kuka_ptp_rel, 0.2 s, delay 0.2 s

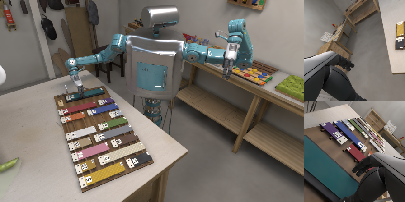R joints -37 29 58 105 87 -87 -76, 179 -511 43, 0 0 -100, 75 66 0, 69, tips 15 5 125, 21 89 126, 4 89 125. L joints -8 88 72 123 100 -108 32, 314 411 450, 0 0 -100, -100 0 0, 96, tips 15 12 123, 21 -106 124, 4 -106 125. Torso joints 320. Base. Camera 1329 229 937, -79 -14 -59, -22 97 5

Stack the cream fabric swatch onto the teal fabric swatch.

R: PTP_REL {A1 3.08, A2 0.84, A3 -5.75, A4 5.26, A5 -3.80, A6 2.46, A7 7.82}
R: GRIP(69.0)
L: PTP_REL {A1 0.05, A2 -0.03, A3 0.06, A4 0.05, A5 0.05, A6 -0.08, A7 0.03}
